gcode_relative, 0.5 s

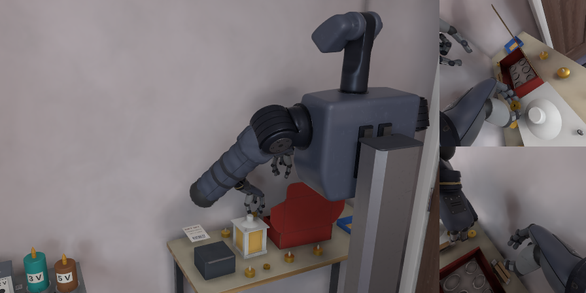R 555 -85 1040, 0 0 -100, 91 42 0, 29, tips 15 25 125, 24 69 126, 6 69 125, -10 40 66, -21 39 60. L 497 64 915, 1 1 -100, -8 100 1, 16, tips 16 -31 124, 25 -62 125, 6 -62 125, -9 -40 58, -21 -40 53. Camera -879 737 1721, 88 -34 -33, -36 -93 0

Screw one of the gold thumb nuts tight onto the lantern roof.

T1 G91 G1 X0.1 Y0.3 Z0.0 A0.0 B0.0 C0.0 S29.3
T2 G91 G1 X0.4 Y0.6 Z0.1 A0.0 B0.0 C-54.8 S0.8
T2 M100 (thumb) -0.7 0.9 -0.1
T2 M100 (ring) -0.5 -0.8 -1.0
T2 M100 (little) -0.3 -0.8 -1.5
